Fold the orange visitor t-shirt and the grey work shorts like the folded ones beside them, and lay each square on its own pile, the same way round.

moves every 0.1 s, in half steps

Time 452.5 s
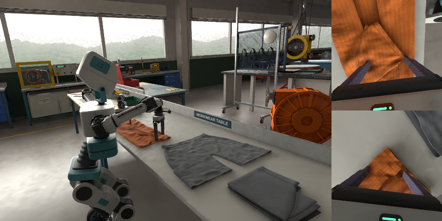C514 R477648630498600496465496406124e468566560 L392648710499600499414499448126e319570715

R499504498
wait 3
R500498500e499494506 L496500499e505496503
R500486500e499482506 L496488499e505484503
R500470500e499470504 L498472500e505470503
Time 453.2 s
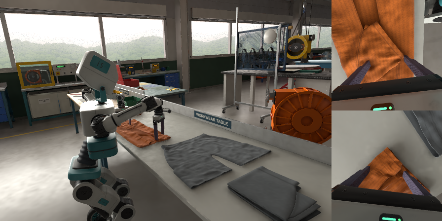C514 R477647630498600495465495406124e468564560 L392647710498600499414498448126e319568715

R500458500e500462502 L500458498e503464503
R500450500e500458502 L500450500e500462500
R500456500e500458500 L500456500e500462500
R500458500e500458500 L500458500e500460500
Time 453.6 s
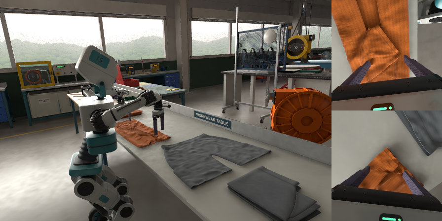C514 R477637630498600495465495406124e468555560 L392637710497600499414497448126e319560715

R500462500e500460500 L500462500e500458500
R500462500e500462500 L500462500e500460500
R500462500e500462500 L500462500e500462500
R500462500e500462500 L500464500e500462500
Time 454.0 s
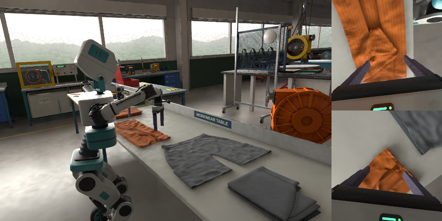C514 R477628630498600495465495406124e468546560 L392628710497600498414497448126e319551715

R500462500e500462500 L500464500e500462500
R500464500e500464500 L500464500e500462500
R500464500e500464500 L500464500e500464500
R500466500e500464500 L500466500e500464500
